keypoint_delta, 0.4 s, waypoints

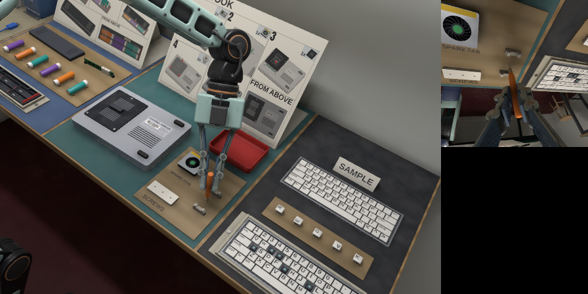R 38 651 509, -7 82 -56, 99 0 -12, 12. Base. Camera 739, 7 73 68, 100 -9 0

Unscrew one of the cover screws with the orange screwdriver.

R495489465512532567503532568 B500500500
